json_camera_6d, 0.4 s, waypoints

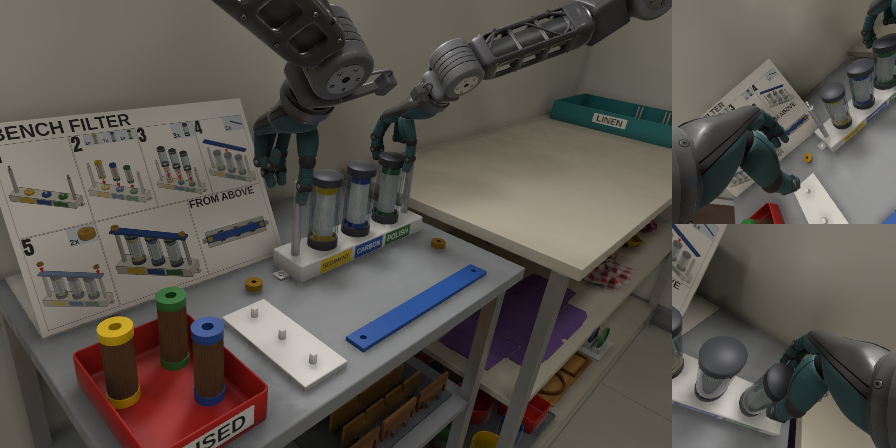R 113 -129 1012, -8 89 45, -60 -41 69, 63, tips 15 7 124, 24 86 125, 7 86 125, -10 41 65. L -67 -53 711, -8 89 44, 57 41 -72, 54, tips 15 -12 124, 24 -81 125, 6 -81 125, -10 -40 66. Base. Camera 487, 9 -90 -44
{"right": {"position": [0.113, -0.129, 1.012], "rotation": [-0.797, 0.212, -0.566, -0.599, -0.406, 0.690], "gripper": 0.063, "thumb": [0.015, 0.007, 0.124], "index": [0.024, 0.086, 0.125], "middle": [0.007, 0.086, 0.125], "ring": [-0.010, 0.041, 0.065]}, "left": {"position": [-0.067, -0.053, 0.711], "rotation": [0.821, -0.196, 0.536, 0.566, 0.406, -0.718], "gripper": 0.054, "thumb": [0.015, -0.012, 0.124], "index": [0.024, -0.081, 0.125], "middle": [0.006, -0.081, 0.125], "ring": [-0.010, -0.040, 0.066]}, "base": [0.000, 0.000, 0.000]}

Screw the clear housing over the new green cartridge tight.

{"right": {"position": [0.111, -0.129, 1.012], "rotation": [-0.038, 0.443, -0.896, -0.996, -0.090, -0.003], "gripper": 0.058, "thumb": [0.015, 0.011, 0.124], "index": [0.024, 0.082, 0.125], "middle": [0.007, 0.082, 0.125], "ring": [-0.010, 0.040, 0.066]}, "left": {"position": [-0.067, -0.054, 0.712], "rotation": [0.821, -0.195, 0.537, 0.566, 0.406, -0.718], "gripper": 0.054, "thumb": [0.015, -0.012, 0.124], "index": [0.024, -0.081, 0.125], "middle": [0.006, -0.081, 0.125], "ring": [-0.010, -0.040, 0.066]}, "base": [0.000, 0.000, -0.001]}
